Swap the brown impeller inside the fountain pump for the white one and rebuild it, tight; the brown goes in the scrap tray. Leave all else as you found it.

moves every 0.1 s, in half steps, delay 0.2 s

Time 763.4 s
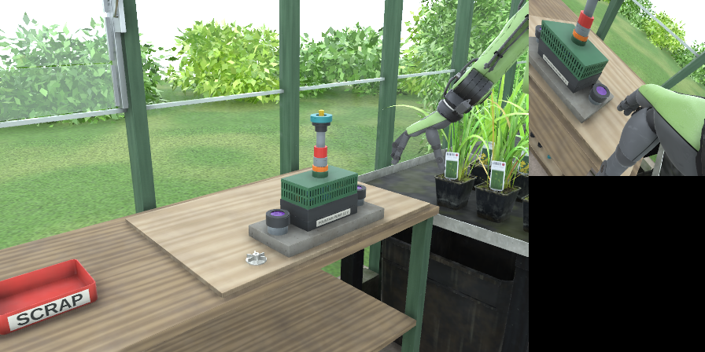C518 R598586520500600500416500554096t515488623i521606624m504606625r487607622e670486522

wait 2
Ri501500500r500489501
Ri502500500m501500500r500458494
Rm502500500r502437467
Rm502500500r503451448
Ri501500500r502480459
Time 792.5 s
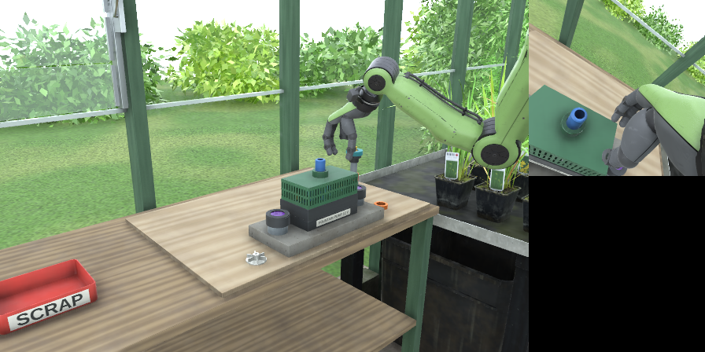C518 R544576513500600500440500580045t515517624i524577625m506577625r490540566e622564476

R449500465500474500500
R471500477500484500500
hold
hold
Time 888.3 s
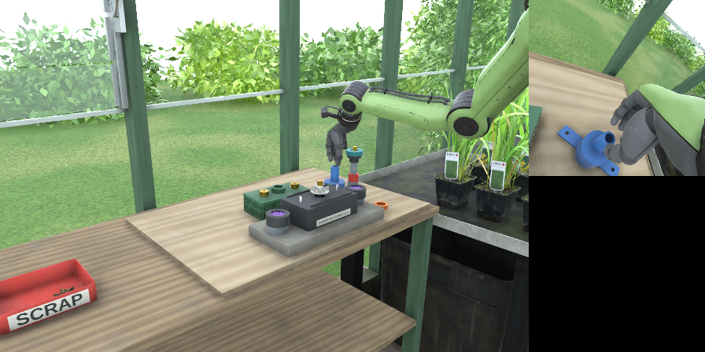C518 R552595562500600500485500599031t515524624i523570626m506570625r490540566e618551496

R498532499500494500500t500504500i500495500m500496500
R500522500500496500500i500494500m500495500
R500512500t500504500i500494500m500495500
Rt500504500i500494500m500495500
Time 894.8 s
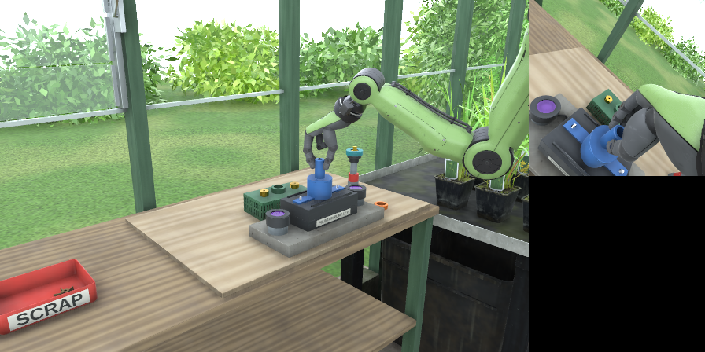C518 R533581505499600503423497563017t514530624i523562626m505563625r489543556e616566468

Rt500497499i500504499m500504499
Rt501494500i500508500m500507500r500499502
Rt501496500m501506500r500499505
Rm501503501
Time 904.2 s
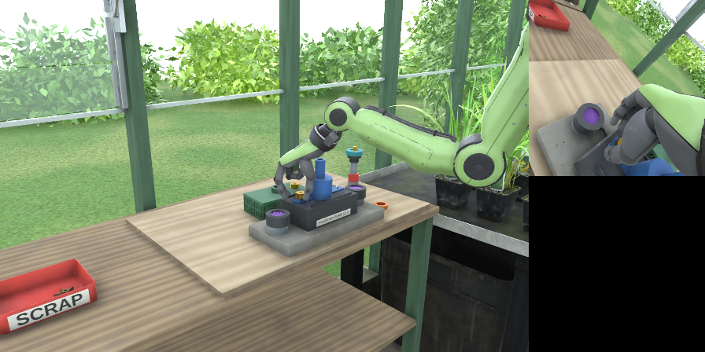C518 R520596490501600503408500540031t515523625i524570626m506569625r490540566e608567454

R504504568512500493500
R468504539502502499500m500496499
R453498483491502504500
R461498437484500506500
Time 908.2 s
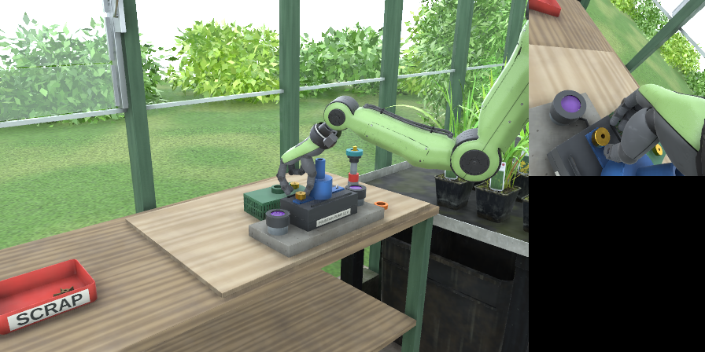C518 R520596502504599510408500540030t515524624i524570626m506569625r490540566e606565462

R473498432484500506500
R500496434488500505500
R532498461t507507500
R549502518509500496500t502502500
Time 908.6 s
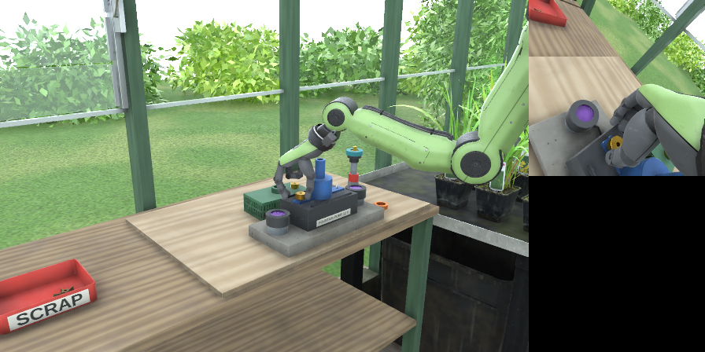C518 R518596492501600503408500540032t514522625i524570626m506569625r490540566e606566456

R541500563516500494500t500501500
R505502566t499500500
R468504539
R450500484491500502500
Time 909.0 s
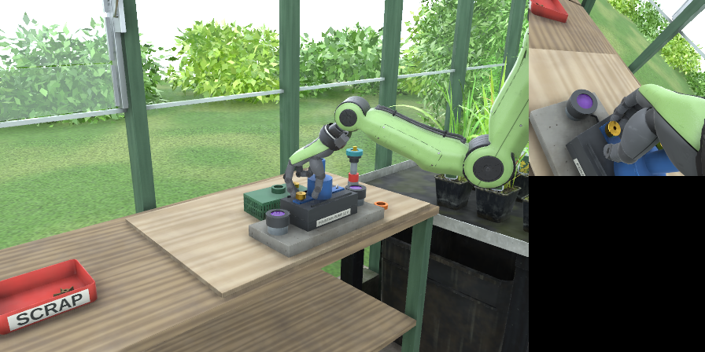C518 R524596499504599510408500540032t515524625i524572626m506570625r490540566e611567460

R459498439484500506500
R497498435
R535498464t506508499
R551502518509500496500t502502500
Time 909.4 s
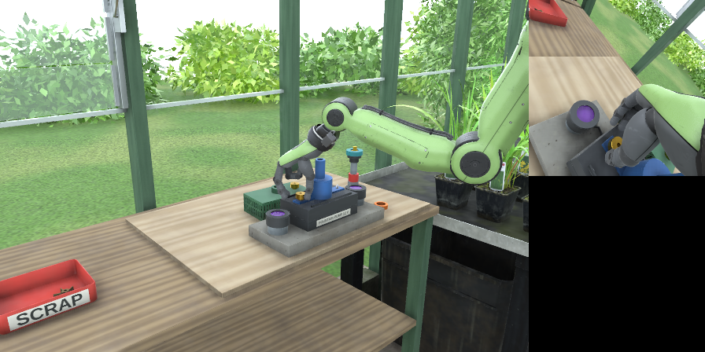C518 R518596492501600503408500540032t514522625i524570626m506569625r490540566e606566456

R541500563516500494500
R503502565t499499500
R468504539
R452500485491500502500
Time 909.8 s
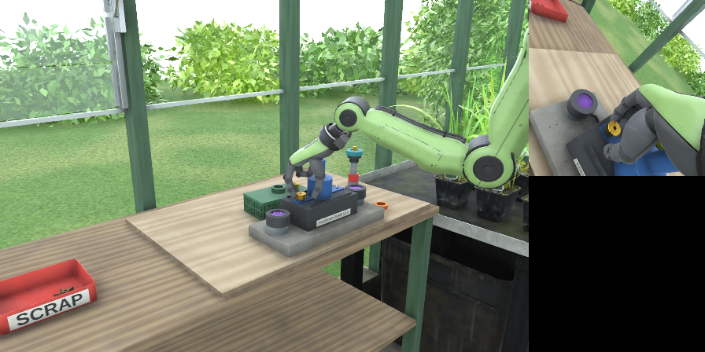C518 R524597499504599510408500540032t515524625i524572626m506570625r490540566e610567460

R461498439484500506500
R497496435
R533496464t506508500
R551502518507500496500t502503500
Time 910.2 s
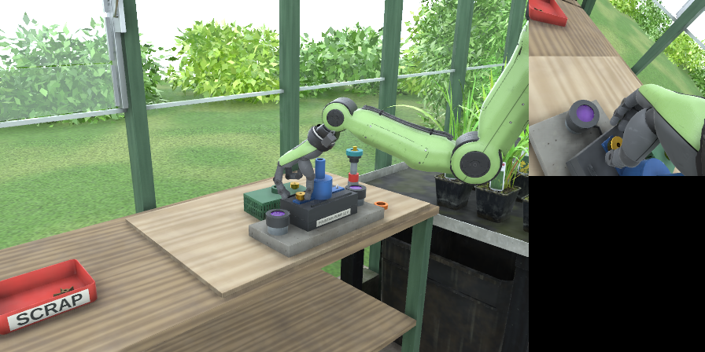C518 R518596492501600503408500540033t513521624i524570626m506569625r490540566e606566456

R541502563514500494500
R503504565512500495500
R468504539503500497500t500499500
R453498483491500504500
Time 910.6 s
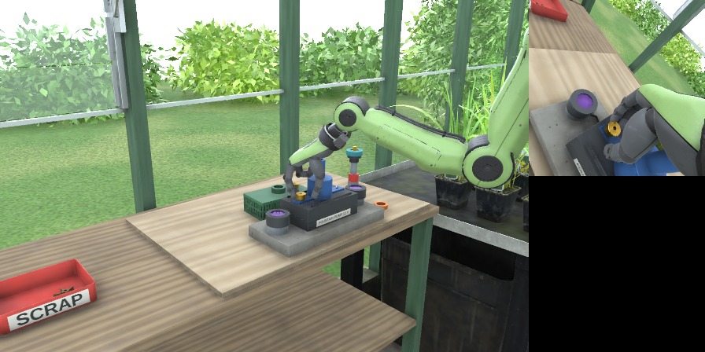C518 R524597499504599510408500540031t515524624i524571626m506570625r490540566e610567460

R461498437486500506500
R499498435488500507500t504503500
R535498464497500503500t505508499
R551502518507500496500t501502500
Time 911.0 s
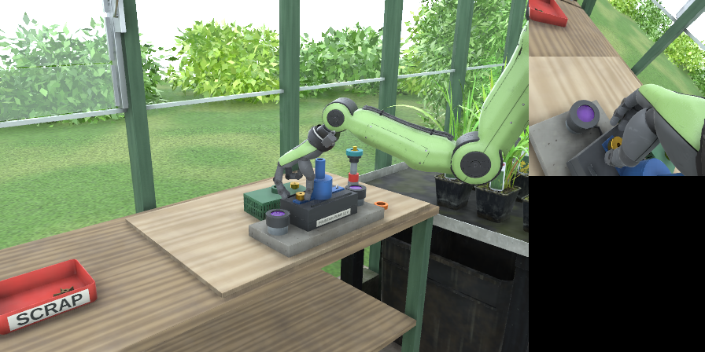C518 R518596492501600503408500540033t514522625i524570626m506569625r490540566e606566456

R539500563515500492500
R503502565512500493500
R468504539502500499500
R452500485491502504500
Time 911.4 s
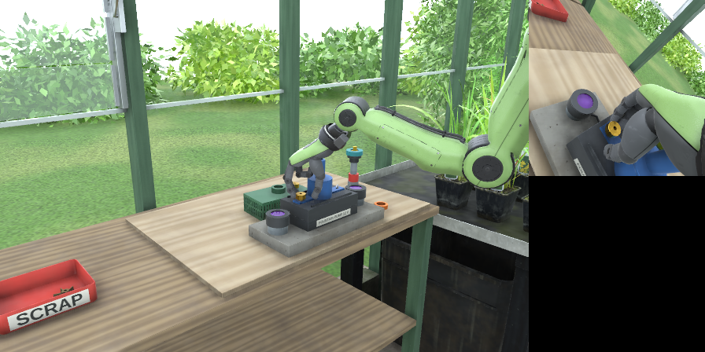C518 R524597499504599510408500539032t515524625i524571626m506570625r490540566e610567460

R461498439484500506500
R499498435488500507500
R533498464497500503500t506508499
R549500518509500496500t501502500
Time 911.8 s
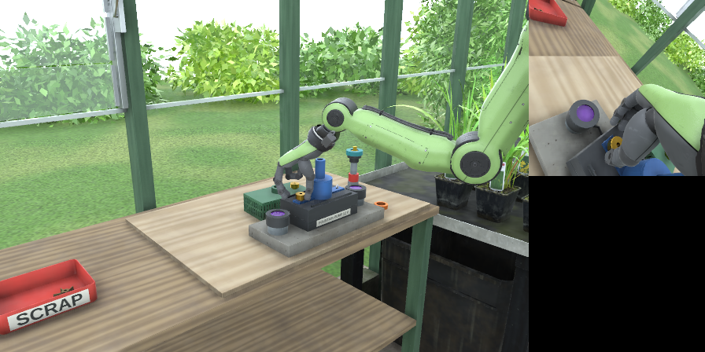C518 R518597492501600503408500540033t514522625i524570626m506569625r490540566e606566456

R539500563516500494500
R505504566512500493500
R468504539503500497500
R451498482491500504500
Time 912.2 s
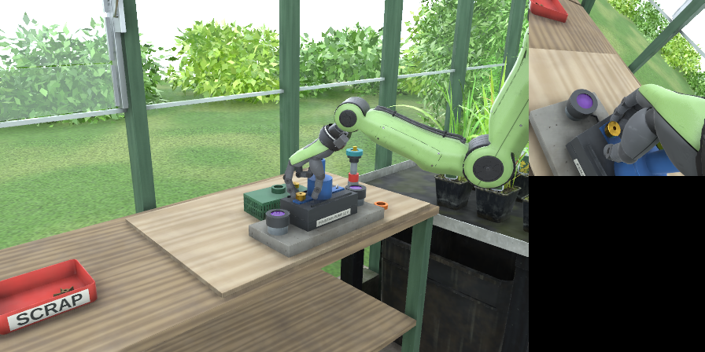C518 R524597499504599510408500540032t515524625i524571626m506570625r490540566e610567460

R461498437484500506500
R499498435488500505500
R535498464497500503500t506508499
R551502518509500498500t502502499
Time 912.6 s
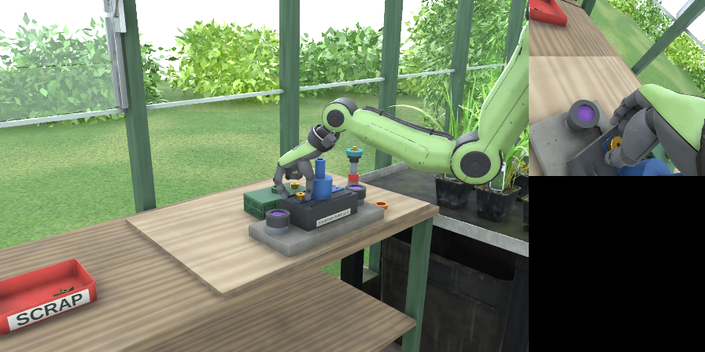C518 R518597492502600503408500540033t514522625i524570626m506569625r490540566e606566456

R541500563514500494500t500501500
R503502565510500493500t499499500
R471502544
R467500520
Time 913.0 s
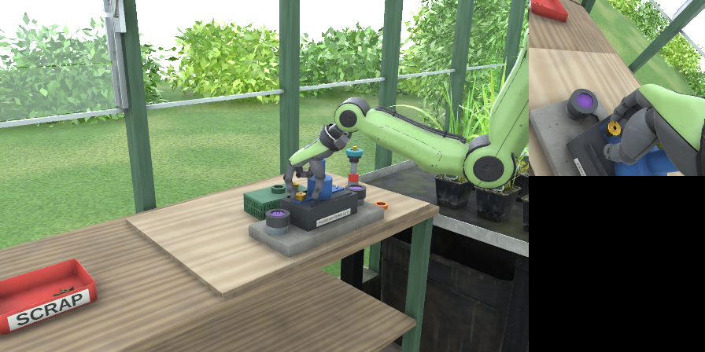C518 R524597499504599510408500540032t515524624i524572626m506570625r490540566e610567460

hold
hold
hold
R501500502
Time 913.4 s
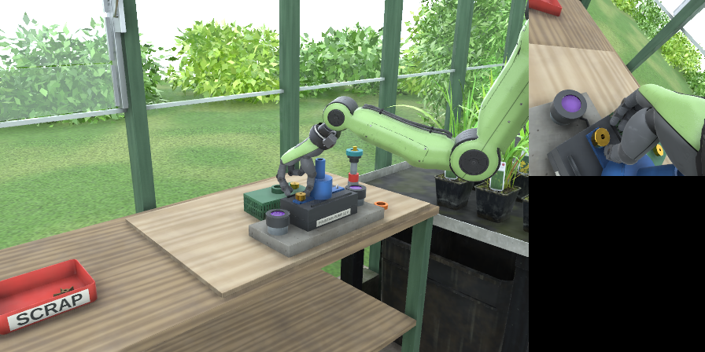C518 R520597502505599510408500540031t515523624i524570626m506569625r490540566e606565462

hold
hold
R500500500
hold
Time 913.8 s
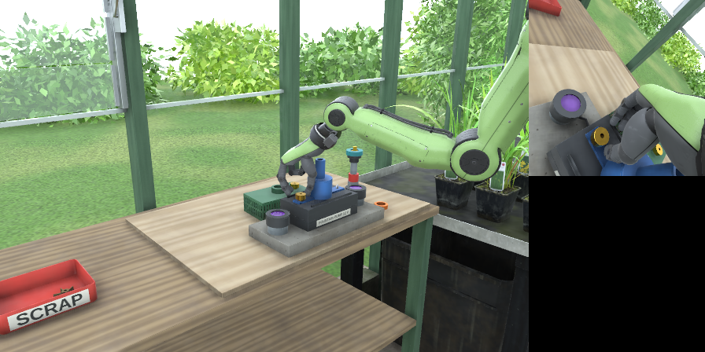C518 R520597502505599510408500540031t515523624i524570626m506569625r490540566e606565462

hold
R483500464491500504500
R472500430483500508500
R498500431488500507500
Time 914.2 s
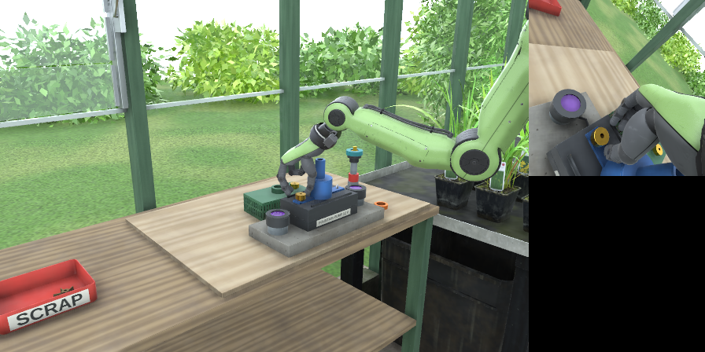C518 R519597500504600508408500540032t512522624i524570626m506569625r490540566e606565460

R532498461t508508500
R549500518507500496500t502503500
R541500563514500494500
R504504568512500493500
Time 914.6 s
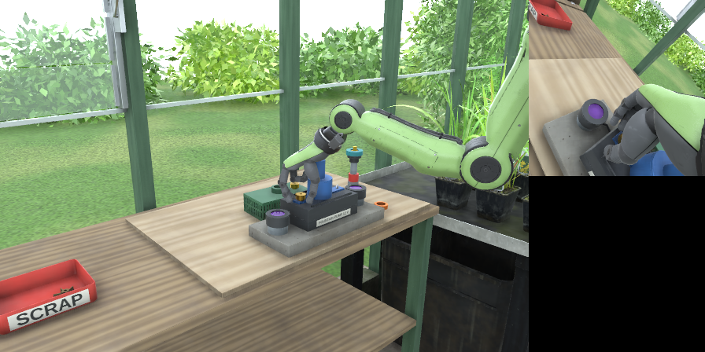C518 R522597492502600505408499540033t516524624i524570626m507574626r490540566e610568455

R468504541503500497500
R450498484491500504500
R459498437486500506500
R498498433488500507500t504502500
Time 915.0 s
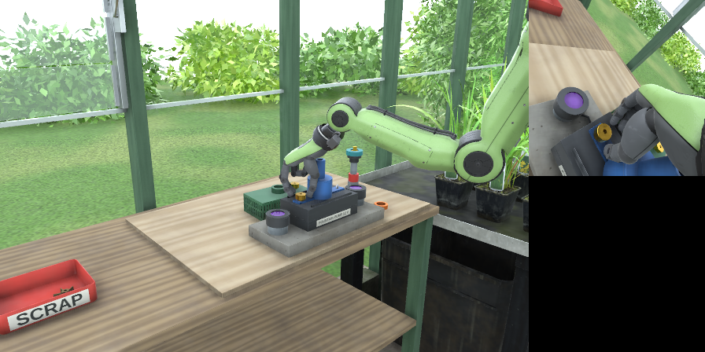C518 R519597499504600507408500540033t511522625i524570626m506569625r490540566e606565460

R534496462497500503500t508509500
R551500518507500496500t502503500
R541502563514500494500t500501500
R504504568512500493500t499499500
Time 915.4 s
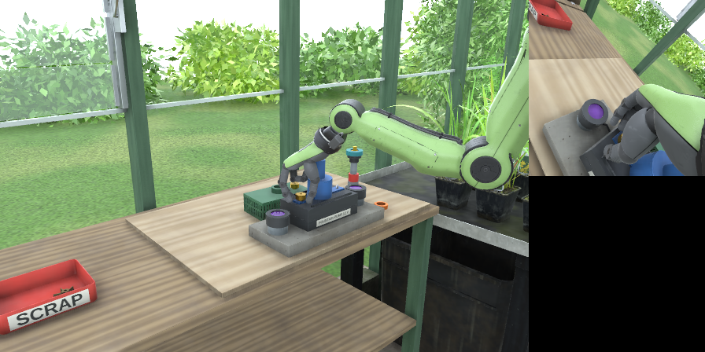C518 R523597492502600505408499540032t516525625i524570626m507574626r490540566e610568455

R471500546
R467478520500502500500
R485460500
R503458476498500501500
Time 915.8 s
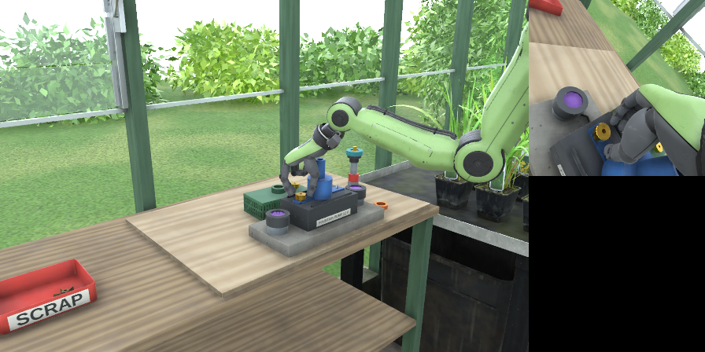C518 R520596502505599510408500540031t515524625i524570626m506569625r490540566e606565462

R511468460493500502500
R509482467495500503500
R502494486498500501500
hold
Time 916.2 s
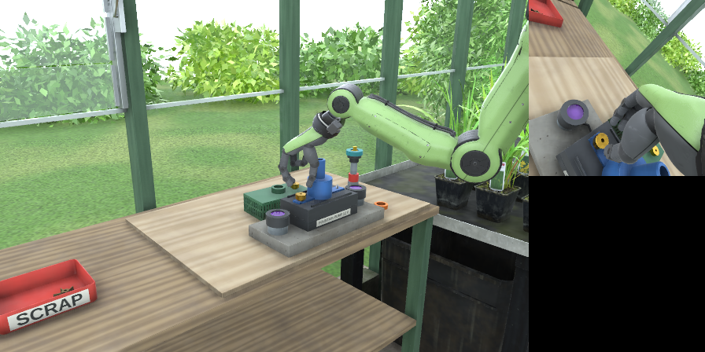C518 R521589496503600507408500540031t515524625i524570626m506569625r490540566e606566459

hold
R500478515500506500500i500501500m500501500
R501452527498514501500
R498430543498522501500
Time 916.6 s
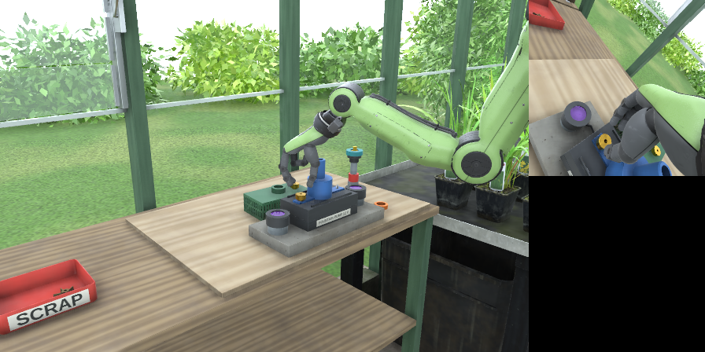C518 R521587497503600506409500541031t515524625i524570626m506570625r490540566e606565460

R499424556498526501500
R499438570497532503500
R499466579495534503500
R499506585495534503500
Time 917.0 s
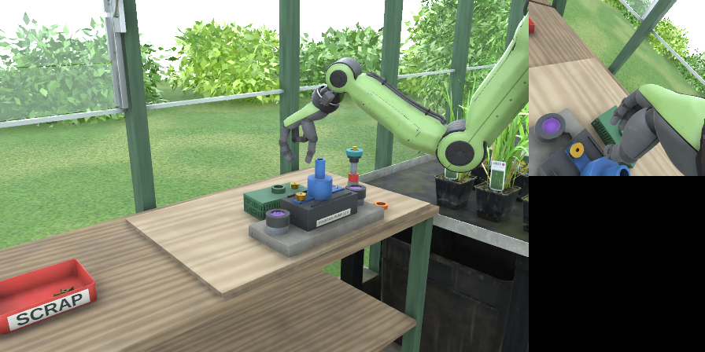C518 R521573508502600503418500558032t515524625i524571626m506570625r490540566e600560470

R501540587497532503500
R502566584497526503500
R501574579499522504500
R502578575499520504500
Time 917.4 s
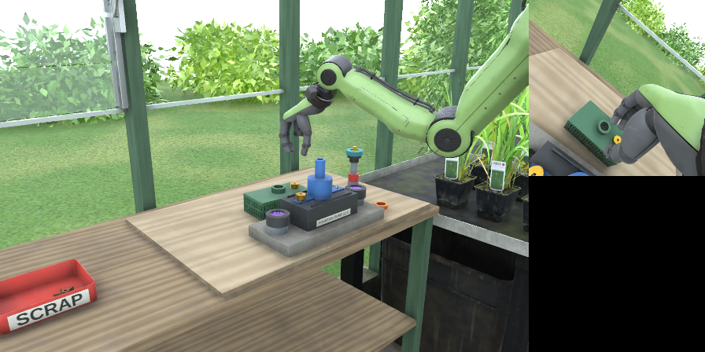C518 R520579525500600500434501575032t515524625i524571626m506570625r490540566e600556479

R502576573499518504500
R501564563499514504500
R501548548499510504500
R503528528
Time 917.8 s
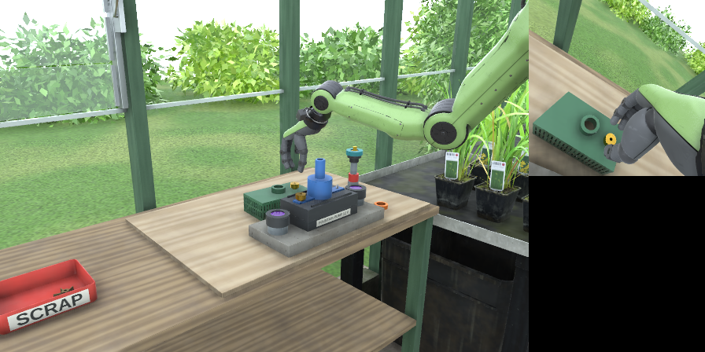C518 R520595540498600498444501583032t515524625i524571626m506570625r490540566e599553484

hold
R502500501500500500500
hold
R500502500
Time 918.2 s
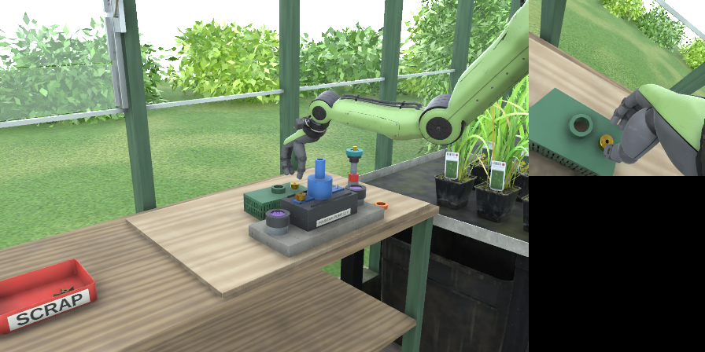C518 R520598543497600498446500584032t515524625i524571626m506570625r490540566e598551486

R500516500500498500500
R501530498
R501534496500496500500
R501530498t500505500i500495500m500496500
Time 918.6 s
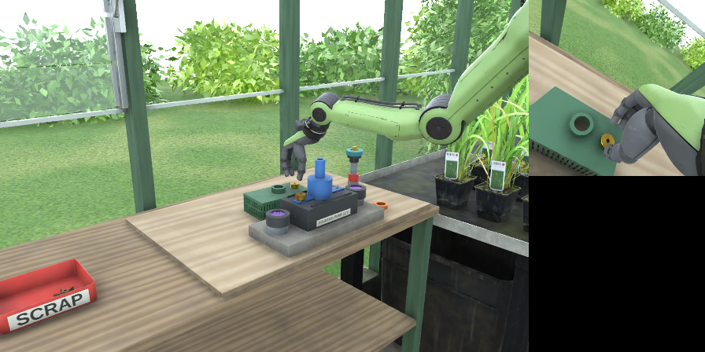C518 R520601543497600498446500584032t515524625i524571626m506570625r490540566e598552485

R501522498t500506500i500494500m500495500
R502512501t500506500i500494500m500495500
R500504500t500505500i500494500m500495500
Rt500505500i500494500m500495500
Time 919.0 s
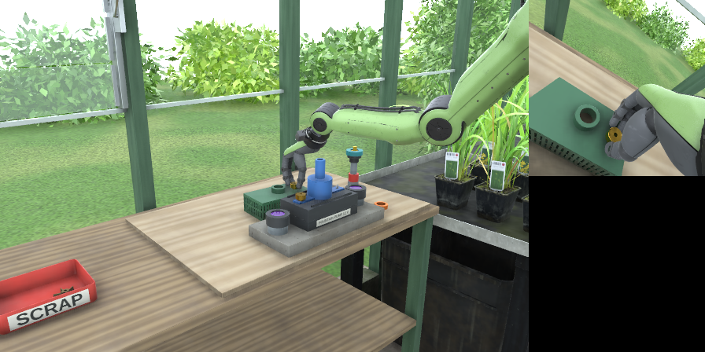C518 R520606543497600498444500583021t515529625i524565626m506566625r490540566e598552485

Rt500502499i500498499m500499499
Rt501509497i499497498m500497498r500500499
Rt502516495i499494498m500495498r500500497
Rt502519494i498492497m500492497
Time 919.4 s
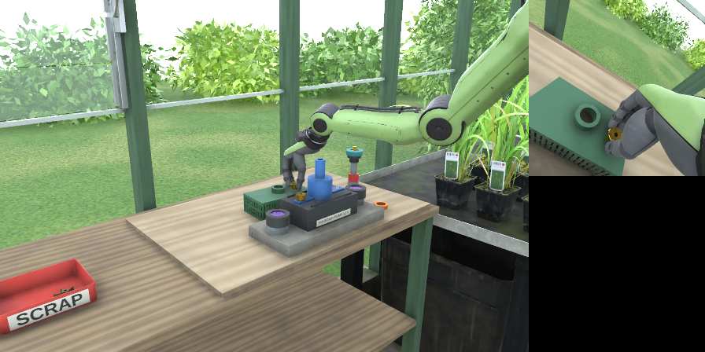C518 R520606543497600498444500583018t515530625i524563625m506564625r490540566e598552485

Rt502517495r500500497
Ri498491497r500500497
Rr500500497
Rt501517495r500500497
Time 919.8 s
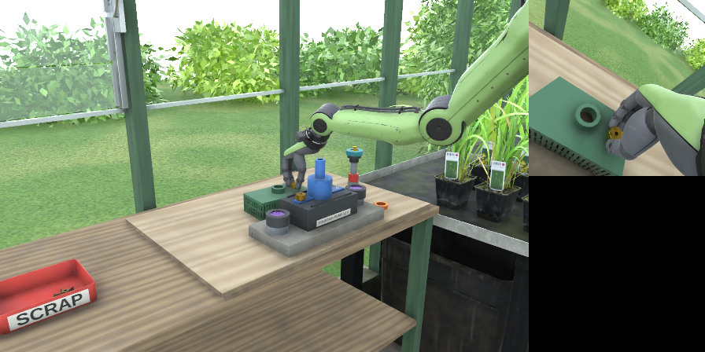C518 R520606543497600498444500583017t515531624i523563625m506564625r490540562e598552485

hold
R502498499r500501497
hold
hold
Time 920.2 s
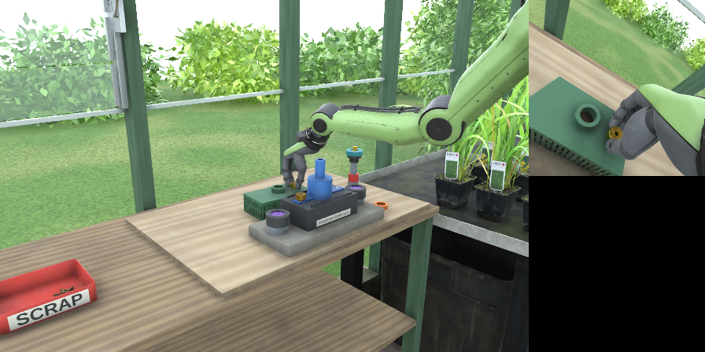C518 R520606543497600498444500583017t515532624i523563625m506564625r490541558e598552485

Rr500501499
hold
R498486499
R498464499500502500500r500501499
R511452489500504500500
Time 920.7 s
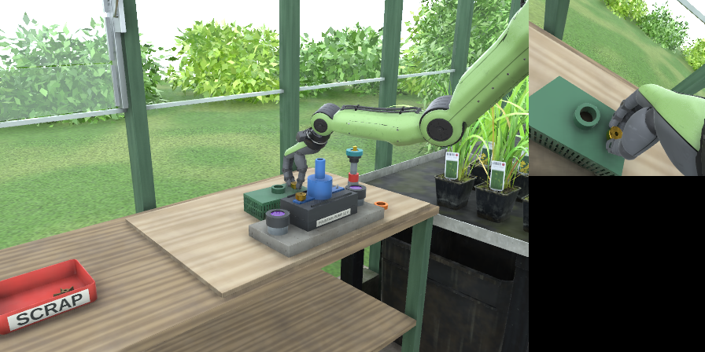C518 R521605543497600498445500583017t515532624i523563625m506564625r490542556e599552485

R534456466500504500500
R555468445500504500500
R567476429
R573480423
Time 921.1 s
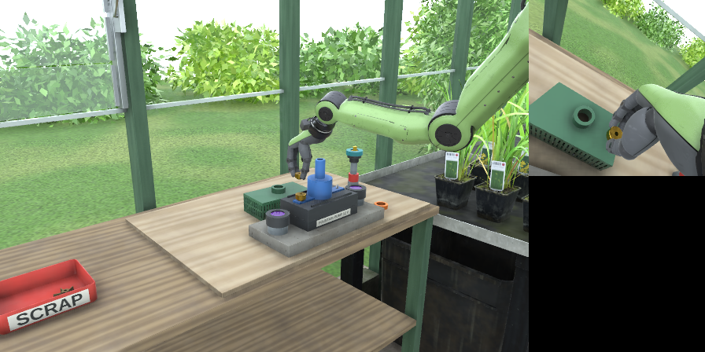C518 R527597537497600498447500585017t515532624i523563625m506564625r490543556e607557483

R576484421
R568486428500498500500
R556490439
R536492460498498499500
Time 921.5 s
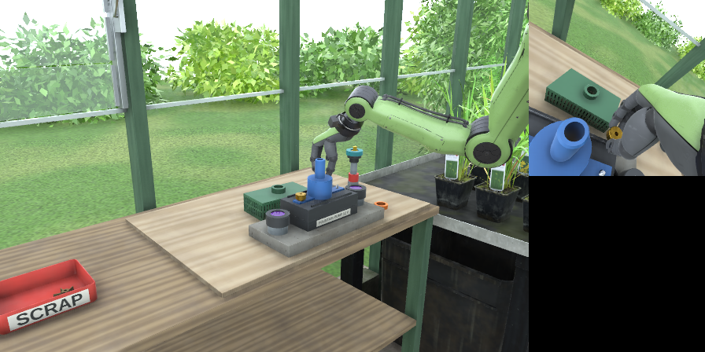C518 R542593521497600499447499585017t515532624i523563625m506564625r490543556e625564477

R516498481
hold
hold
R498500499
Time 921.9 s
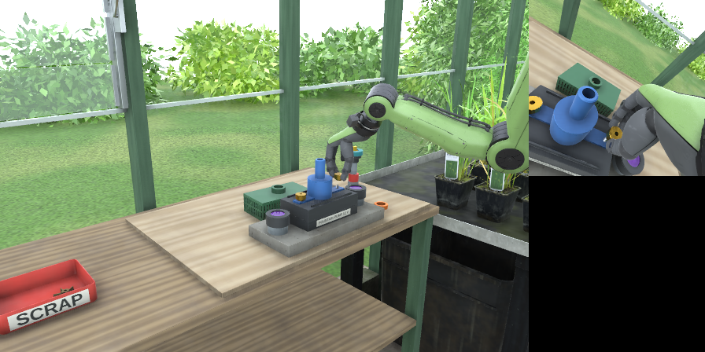C518 R547592516497600498446500584017t515532624i523563625m506564625r490543556e630565475

hold
hold
R497504497500498500500
R495510495500496500500
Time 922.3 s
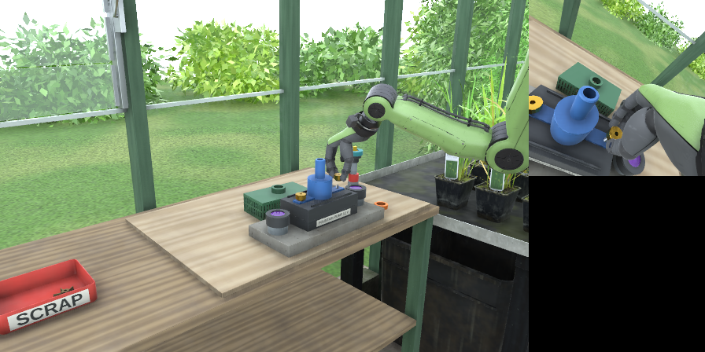C518 R547592516497600498446500584017t515532624i523563625m506564625r490543556e630565475

R497518495500496500500
R501522498500496500500
R500516500
hold
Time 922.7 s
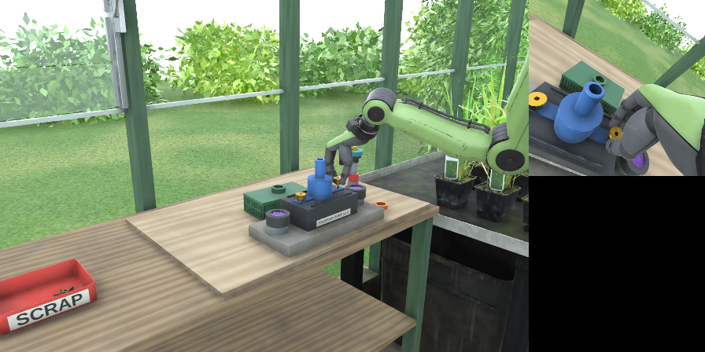C518 R547595516497600498444500583017t515531624i523563625m506564625r490543556e631565474

hold
R500492500499502498500
R502478501499504498500
R499480502
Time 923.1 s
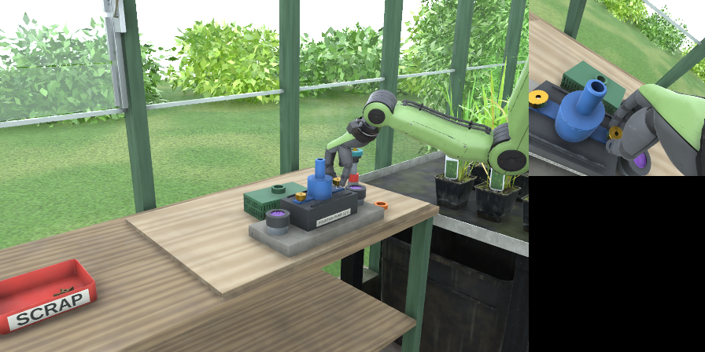C518 R547595515497600498444500583017t515531624i523563625m506564625r490543556e630565474

hold
R501498498
hold
hold
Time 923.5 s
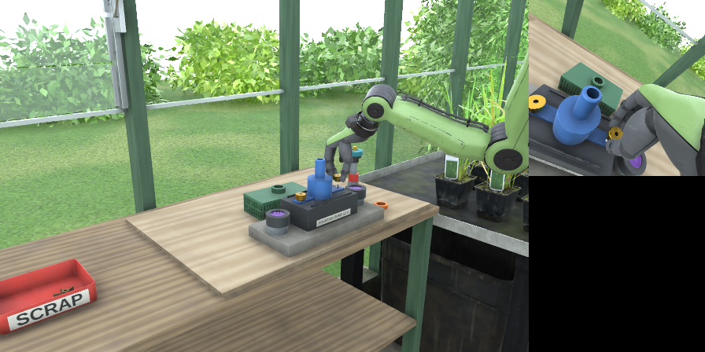C518 R547592516498600498445500583017t515531624i523563625m506564625r490543556e629565474

R500504500
R500508500
R500516500500498500500
R500522500500496500500
R500516500
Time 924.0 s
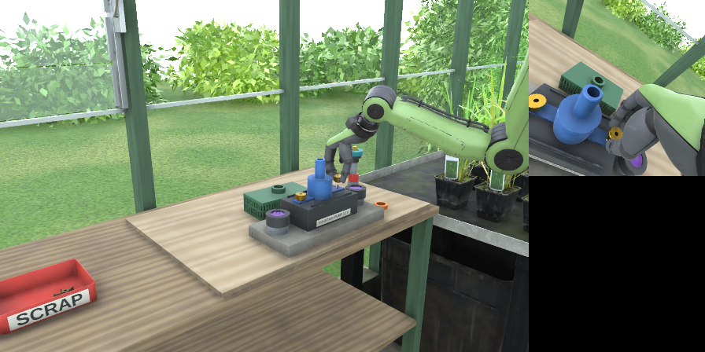C518 R547593516498600498445500583017t515531624i523563625m506564625r490543556e630565474

hold
R501502498
hold
Rt501512496i500493498m499493497
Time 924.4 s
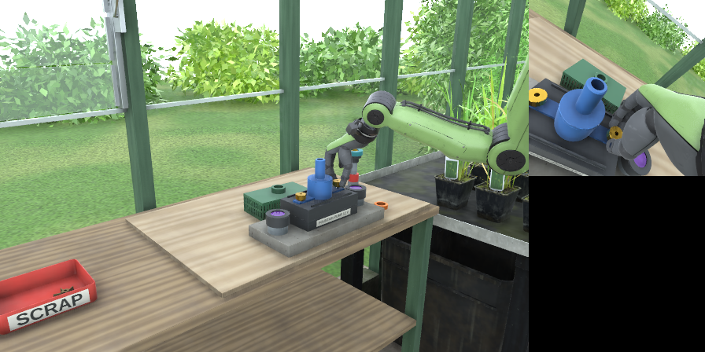C518 R547596516498600498444500583017t515532624i523563625m506564625r490543556e630565473

Rt500504499i500498499m500497499
Rt500499500i500501500m500501500
Rt500498500i499502500m501502500
Rt500496500i499503500m500503500
Rt500495500i499503500m500503500
Rt500494500i500505500m500505500r500498504
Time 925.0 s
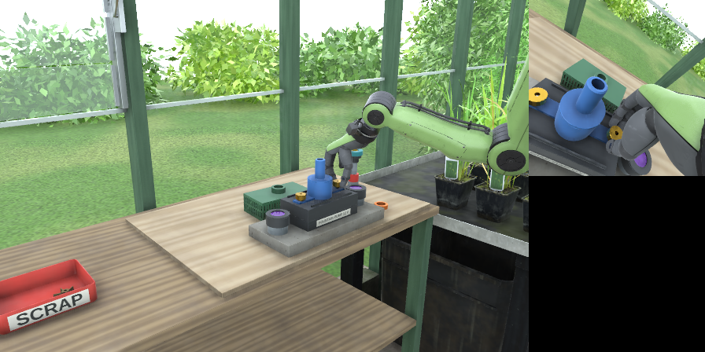C518 R547596516498600498444500583021t515530624i524566625m506567626r490543556e630565473

Ri500503500m500503500r500499505
Ri500501500m500500499r500499505
Rm500498500r500499506
hold
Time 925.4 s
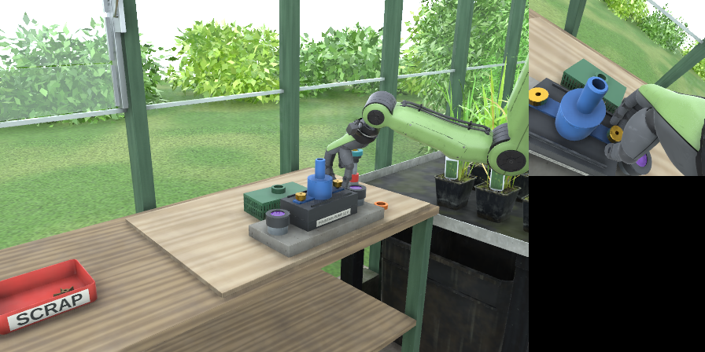C518 R547596516498600498443500582032t514524624i523570625m506571625r490542560e630565473

Rr500499504
hold
hold
R526500503503500497500
